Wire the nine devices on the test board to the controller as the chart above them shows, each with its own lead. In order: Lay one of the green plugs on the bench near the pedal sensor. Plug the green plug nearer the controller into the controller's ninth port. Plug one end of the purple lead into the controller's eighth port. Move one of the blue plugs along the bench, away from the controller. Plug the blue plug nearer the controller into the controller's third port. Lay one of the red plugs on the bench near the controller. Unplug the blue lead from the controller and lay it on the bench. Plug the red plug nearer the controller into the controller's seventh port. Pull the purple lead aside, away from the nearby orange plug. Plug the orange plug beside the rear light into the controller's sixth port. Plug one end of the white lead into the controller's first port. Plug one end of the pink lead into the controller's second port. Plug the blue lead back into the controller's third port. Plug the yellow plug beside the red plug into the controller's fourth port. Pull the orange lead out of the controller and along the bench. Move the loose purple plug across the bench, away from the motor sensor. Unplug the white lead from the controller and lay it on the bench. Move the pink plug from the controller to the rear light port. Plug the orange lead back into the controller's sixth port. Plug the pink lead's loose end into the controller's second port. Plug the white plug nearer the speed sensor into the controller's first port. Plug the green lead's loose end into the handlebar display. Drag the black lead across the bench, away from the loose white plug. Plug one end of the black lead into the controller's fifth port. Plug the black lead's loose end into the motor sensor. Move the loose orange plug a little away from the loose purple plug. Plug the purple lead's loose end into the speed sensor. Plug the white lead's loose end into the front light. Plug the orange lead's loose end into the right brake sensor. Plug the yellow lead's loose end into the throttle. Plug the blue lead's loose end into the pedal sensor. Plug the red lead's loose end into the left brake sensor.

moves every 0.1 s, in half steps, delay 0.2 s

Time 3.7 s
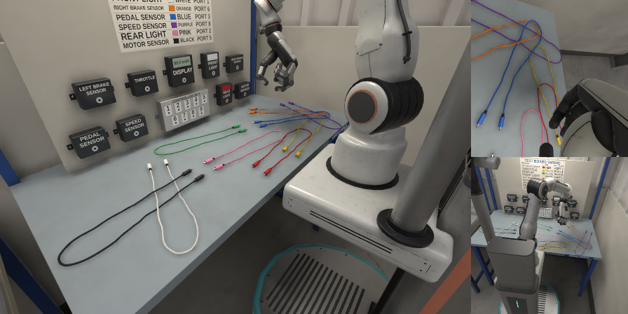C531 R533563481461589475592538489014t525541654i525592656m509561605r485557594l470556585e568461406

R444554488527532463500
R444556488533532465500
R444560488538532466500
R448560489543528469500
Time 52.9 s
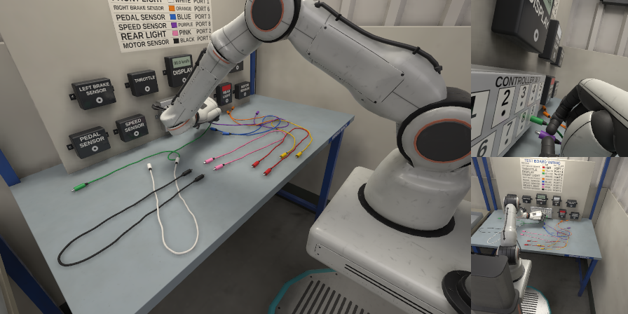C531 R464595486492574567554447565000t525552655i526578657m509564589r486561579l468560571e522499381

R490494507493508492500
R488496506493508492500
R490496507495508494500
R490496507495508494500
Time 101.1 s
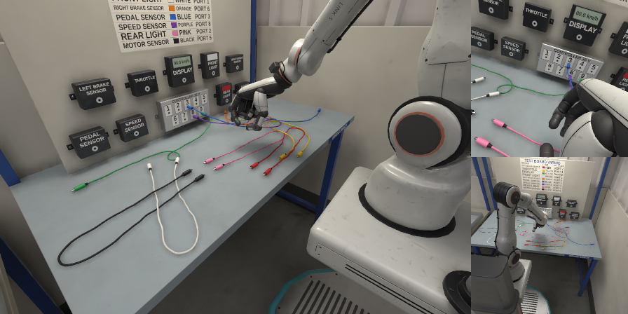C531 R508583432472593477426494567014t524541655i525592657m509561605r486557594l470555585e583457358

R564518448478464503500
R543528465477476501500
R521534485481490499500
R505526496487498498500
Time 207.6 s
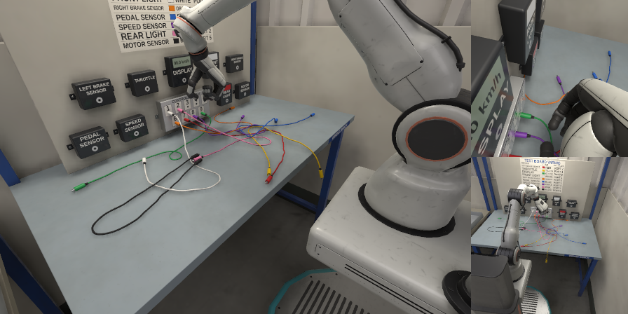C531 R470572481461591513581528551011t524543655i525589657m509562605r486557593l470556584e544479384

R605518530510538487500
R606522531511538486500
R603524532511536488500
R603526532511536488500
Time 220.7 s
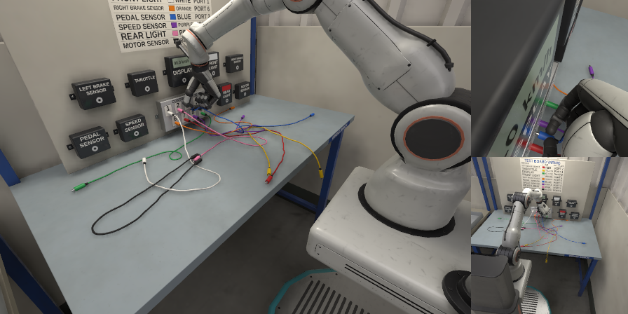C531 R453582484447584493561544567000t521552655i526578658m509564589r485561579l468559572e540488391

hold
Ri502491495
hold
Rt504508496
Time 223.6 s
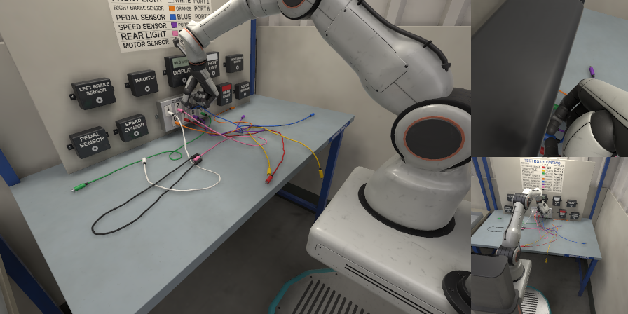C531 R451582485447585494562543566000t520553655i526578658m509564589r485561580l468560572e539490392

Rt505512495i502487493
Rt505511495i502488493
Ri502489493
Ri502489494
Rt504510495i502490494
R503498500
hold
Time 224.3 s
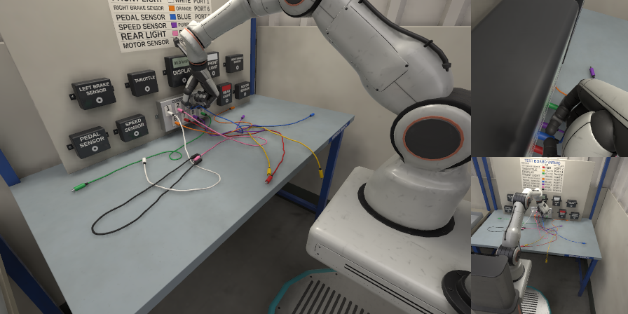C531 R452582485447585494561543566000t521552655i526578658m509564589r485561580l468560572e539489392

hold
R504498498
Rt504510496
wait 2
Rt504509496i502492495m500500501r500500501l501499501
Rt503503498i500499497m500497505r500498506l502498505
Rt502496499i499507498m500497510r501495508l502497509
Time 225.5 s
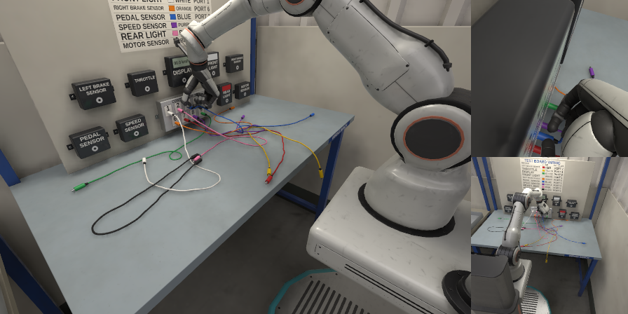C531 R452582485447585494561543566004t524547655i525586656m509560599r486557588l470556582e540489392

Rm500500503r500500503
R508488499i500499500m500501503r500500503
R520468497502500501500r500500503
R534456488506496499500m500501502
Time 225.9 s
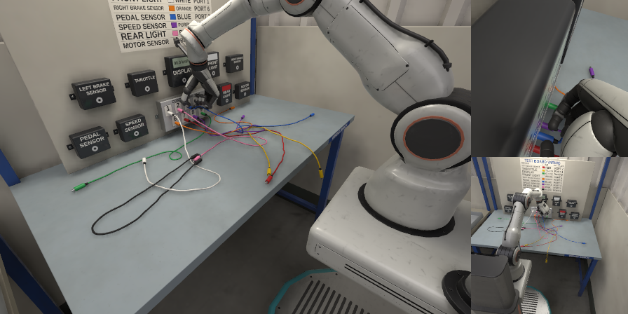C531 R452582485447585494561543566007t525546655i525588657m509560603r486557591l470555585e540489392

R545456476515486494500m500501502
R547466467522474491500t500498500i500502500
R543478462524468488500
R543490459524466485500
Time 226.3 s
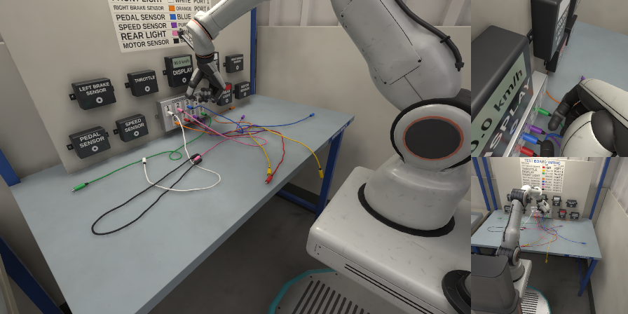C531 R460573482449586497557536574008t525546655i525588657m509561605r486557594l470555585e546480387

R542494457522464487500
R545498453521460488500
R547500450520458490500
R552504444520456490500
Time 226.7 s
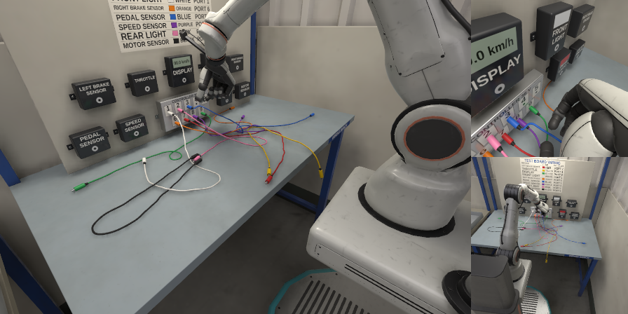C531 R470572473458591500537517592011t525544655i525590657m509562606r486557594l470555585e555469376

R551506441519456491500
R555510436518452493500
R564512428516446495500
R560512430512450497500
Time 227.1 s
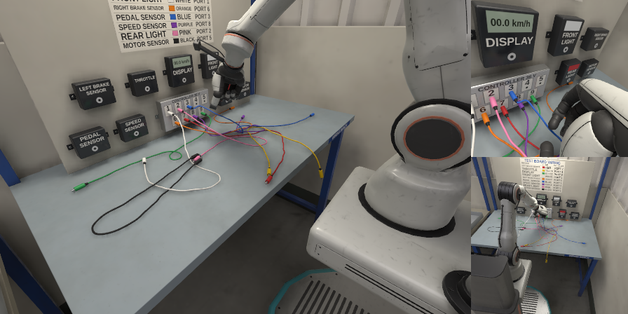C531 R482573459466594502498498600011t525544655i525590657m509562606r486557594l470555585e570460363

R545512446507464498500
R528512466504478498500
hold
hold
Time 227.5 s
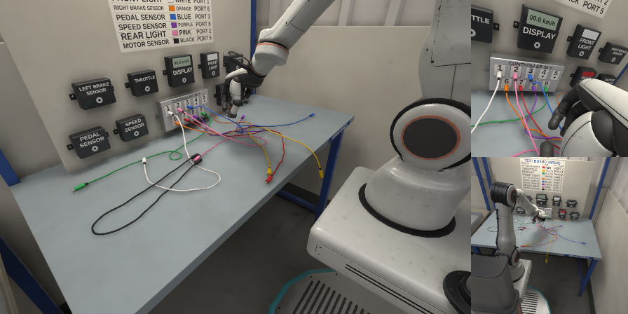C531 R492575448468595500471490595011t525544655i525590657m509562606r486557594l470555585e579457355

R498506499
R501502498
hold
hold
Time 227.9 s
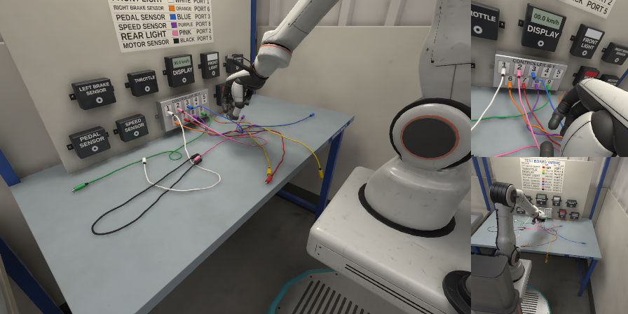C531 R492576447468595499469490595011t525544655i525590657m509562606r486557594l470555585e579456355

R511502488503492500500
R523504475507480500500
R535506459509470502500
R544512448507462500500
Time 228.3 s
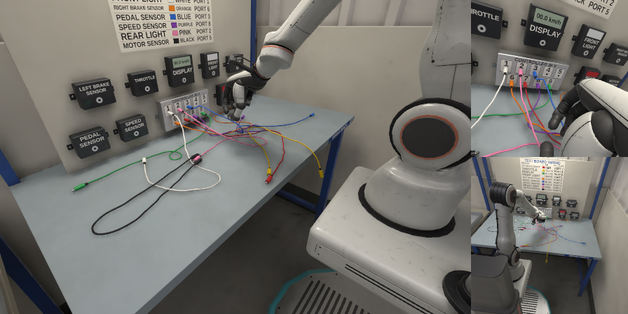C531 R495577444468595500463488592011t525544655i525590657m509562606r486557594l470555585e581456353

R550516435506456499500
R558520426502452501500
R564524420497450500500
R566526417493450500500
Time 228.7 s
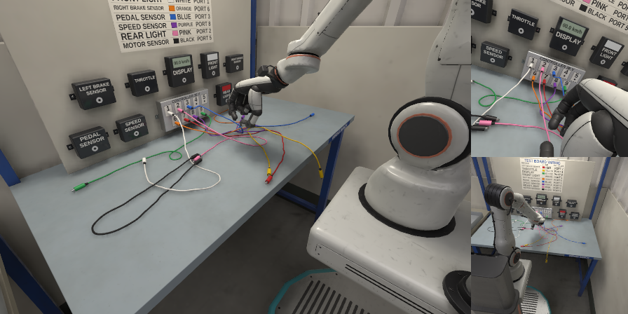C531 R505579431469595496436482575011t525544655i525590657m509562606r486557594l470555585e587455347

R565526419487448498500
R562530424482446494500
R557536430478446493500
R548540441473448493500
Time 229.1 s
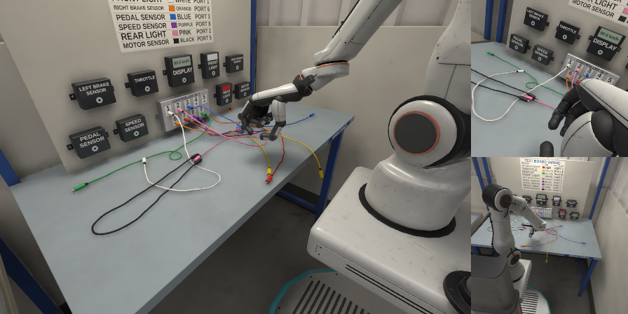C531 R518584415473595482415485550011t525544655i525590657m509562606r486557594l470555585e588455346

R538546456470456493500
R525554473470472493500
R512552487475486494500
R504540495484494495500
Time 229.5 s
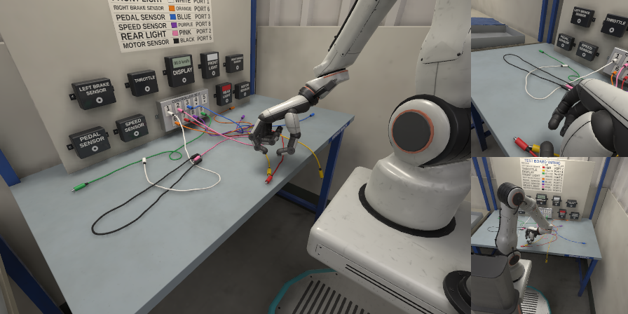C531 R528593402487590459402495520011t525544655i525590657m509562606r486557594l470555585e585457361

R501524498492498497500
hold
hold
hold
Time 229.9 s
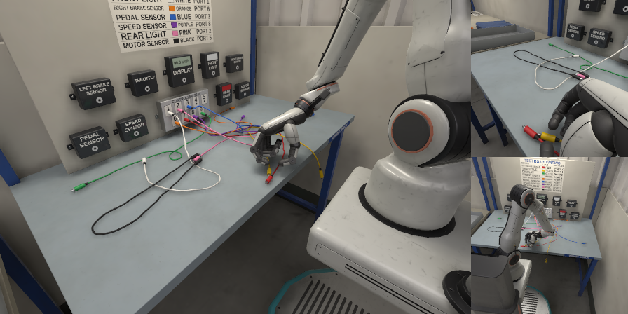C531 R529601401492585449401500516011t525544655i525590657m509562606r486557594l470555585e581462377

R501500498
R496506502500502500500
R484518505500508500500
R480524507502508501500
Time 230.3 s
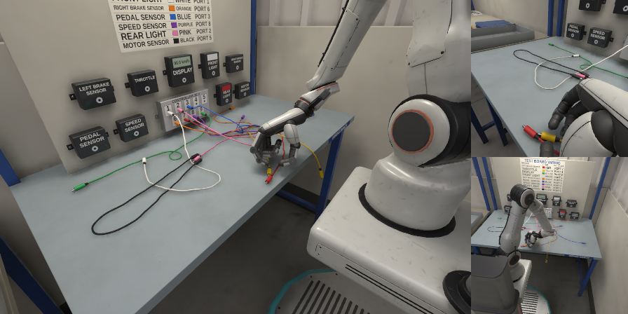C531 R529601401492586449401500517011t525544655i525590657m509562606r486557594l470555585e581462377

R488520503
R496512502
R498508499
R498506499
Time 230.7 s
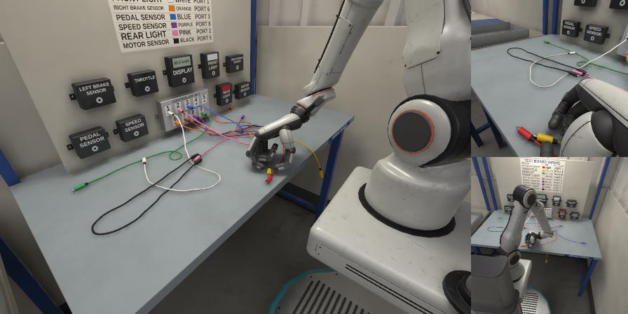C531 R526606402490586450402500520011t525544655i525590657m509562606r486557594l470555585e579464381

R500504500
hold
Rt499500500
hold
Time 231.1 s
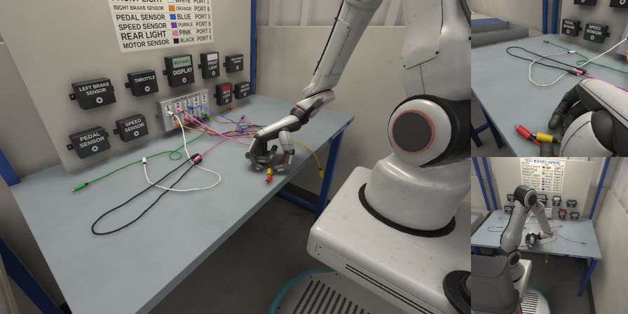C531 R525607402489586450402500520011t525544655i525590657m509562606r486557594l470555585e579465382

hold
hold
Rt499505500i500495500
hold
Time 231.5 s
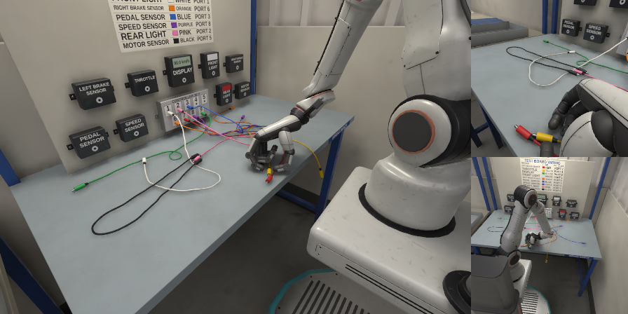C531 R525607402489586450402500521011t525544654i525590657m509562606r486557594l470555585e579465382

Ri500495500
Rt500502500i501495500
Rt500502500i501495500
Rt500502500i501495500
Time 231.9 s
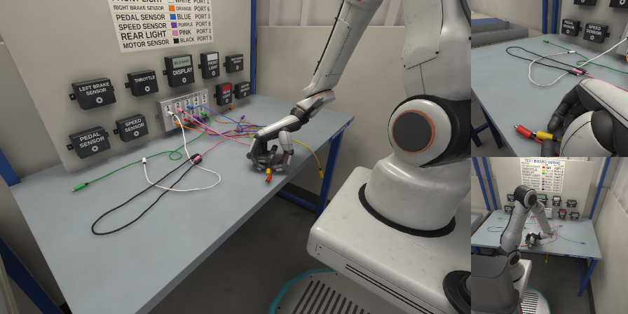C531 R525607402489586450402500521004t524548654i525585657m509562606r486557594l470555585e579465382

Rt500503500i500495500
Rt500504500i500495500
Ri500499499
Rt500503499i501496498m500500499
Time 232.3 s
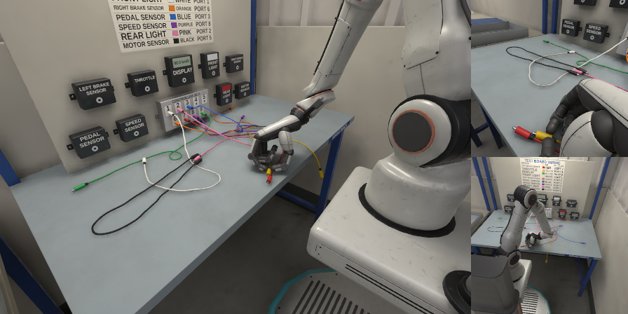C531 R525607402489586450402500521000t525551654i526579657m509562606r486557594l470555585e579465382

Rt500505498i501494497m500500497r500500497l500500498
Ri501493497m500500496r500500496l500500497
Rt500506497m500500496r500500496l500500496
Rt500507497i501492496m500500496r500501497l501501497
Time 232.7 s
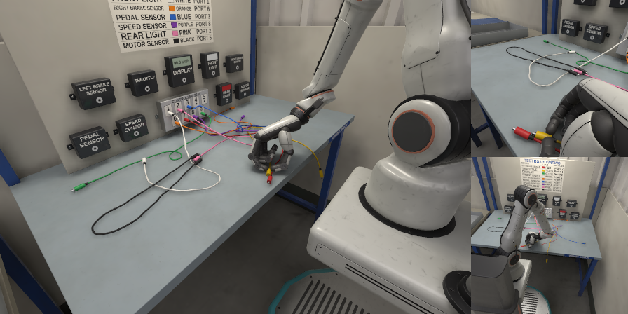C531 R525607402489586450402500521000t525551655i526578657m509562603r486557592l470555583e579465382

Rm500500497r500501497l501501497
Rt501508496i502491495m500500497
R501502498t501509496i502490495r499501498l500501498
R501506498m500500497r499501497l500501498
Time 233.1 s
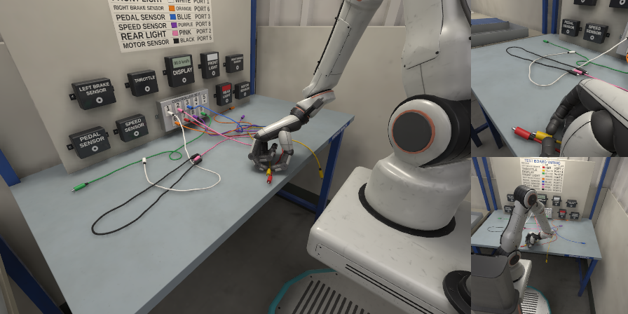C531 R525607402489586450402500521000t525551655i526578657m509562599r486558588l470557579e579465382

R500508497t501510495i502489494m500501496r500501497l500501497
R500508497m500500496r500501496l500501497
R500508497t500508496i501491495m500500496r500501496l500501497
Rt500508497i501492496m500501496l500501497
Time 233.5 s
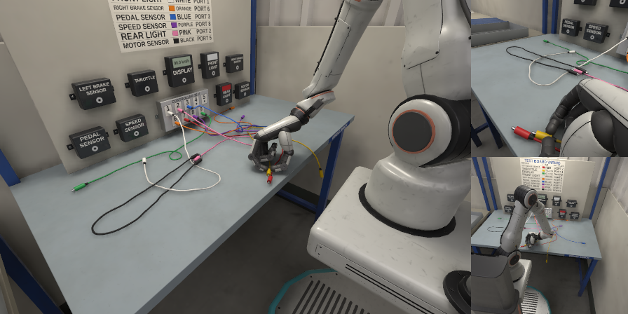C531 R525607402489586450402500520000t525551654i527578657m509563594r486559584l469558576e579465383

Rt500507498r500501497
Rm500501498r499502498
Rt500506498i501493497
Rt500512496i502488494m500500501r500500501l501500501
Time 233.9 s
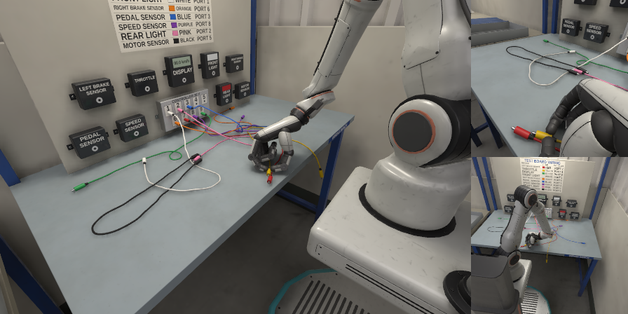C531 R525607402489586450402500520000t526551654i526578657m509564590r486560580l469559573e579465383

Rt501515494i503485492m500500502
R501506498l501499501
Rt501516493i502484491r500500501
hold
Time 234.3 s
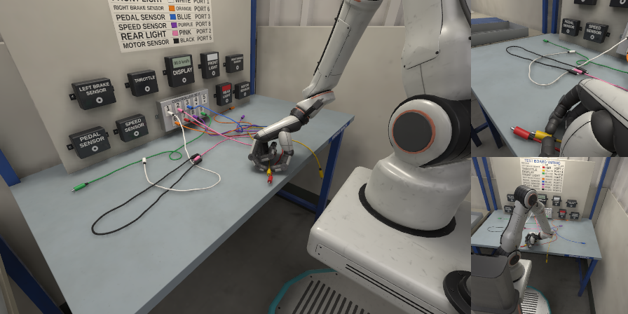C531 R525607402489586450402500520000t526551654i529578657m509564591r486560581l469559574e579465383

hold
Rt501517492i499483489r499500499
hold
Rt501518492i501481489m500500499l500501499
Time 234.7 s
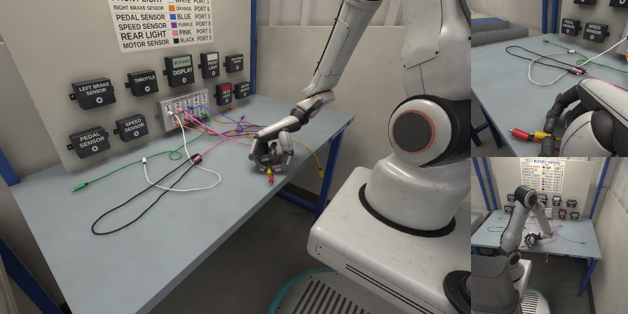C531 R525607402489586450402500520000t526551654i531578657m509564591r486560582l469558574e579465383

hold
R500504497t502520491i504481489r500501499
R497496500t502520490i504480488m500500499r500501499
R496486502
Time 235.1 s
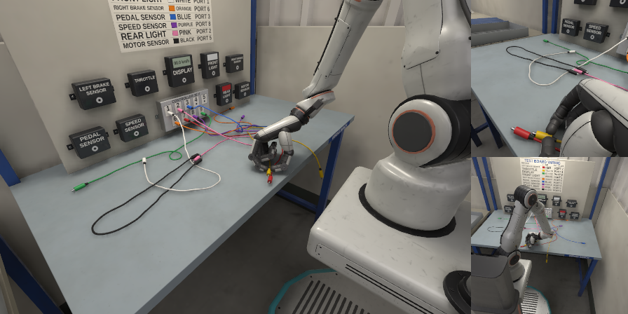C531 R525607402489586450402500520000t525551654i526578657m509564590r485560581l469559573e579465383

R491470506
R488458509t502517492i503484490m500500499r500501498l500500499
R488458509t501513494i502487492m500501498
R491466508t501511495i502489494
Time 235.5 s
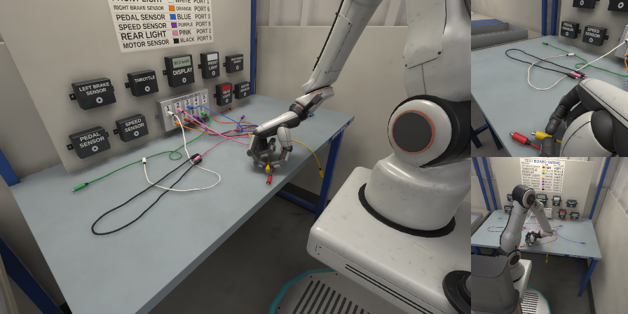C531 R524603403489586450402500520000t525551655i527577657m509564590r485561580l469559573e579464380

R496480505t501510496i502490495
R500494500m500500501
Rl501500500
hold
